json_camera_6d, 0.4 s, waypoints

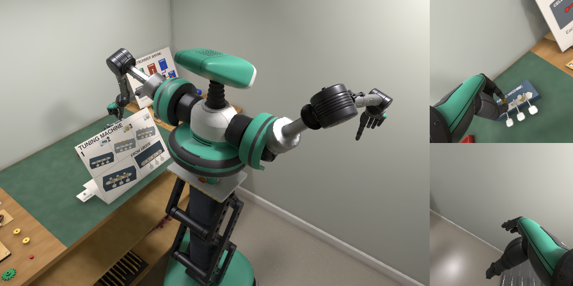R 588 -49 1185, -5 78 62, 60 -48 64, 96, tips 15 -12 123, 21 106 124, 4 106 125, -13 107 122, -28 104 102. L -570 -153 1759, -10 76 64, 78 46 -42, 3, tips 16 -35 124, 16 -60 125, 6 -44 63, -10 -43 56, -22 -42 51. Base. Camera 1092, 5 -78 -62
{"right": {"position": [0.588, -0.049, 1.185], "rotation": [-0.800, -0.404, 0.444, 0.598, -0.476, 0.645], "gripper": 0.096, "thumb": [0.015, -0.012, 0.123], "index": [0.021, 0.106, 0.124], "middle": [0.004, 0.106, 0.125], "ring": [-0.013, 0.107, 0.122], "little": [-0.028, 0.104, 0.102]}, "left": {"position": [-0.570, -0.153, 1.759], "rotation": [0.612, -0.457, 0.645, 0.784, 0.459, -0.419], "gripper": 0.003, "thumb": [0.016, -0.035, 0.124], "index": [0.016, -0.060, 0.125], "middle": [0.006, -0.044, 0.063], "ring": [-0.010, -0.043, 0.056], "little": [-0.022, -0.042, 0.051]}, "base": [0.000, 0.000, 0.000]}

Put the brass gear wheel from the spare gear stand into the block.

{"right": {"position": [0.588, -0.049, 1.185], "rotation": [-0.800, -0.405, 0.443, 0.598, -0.476, 0.645], "gripper": 0.096, "thumb": [0.015, -0.012, 0.123], "index": [0.021, 0.106, 0.124], "middle": [0.004, 0.106, 0.125], "ring": [-0.013, 0.107, 0.122], "little": [-0.028, 0.104, 0.102]}, "left": {"position": [-0.573, -0.141, 1.770], "rotation": [0.633, -0.448, 0.632, 0.767, 0.475, -0.432], "gripper": 0.000, "thumb": [0.016, -0.048, 0.120], "index": [0.018, -0.047, 0.121], "middle": [0.006, -0.045, 0.063], "ring": [-0.010, -0.043, 0.056], "little": [-0.021, -0.041, 0.051]}, "base": [0.000, 0.000, 0.000]}
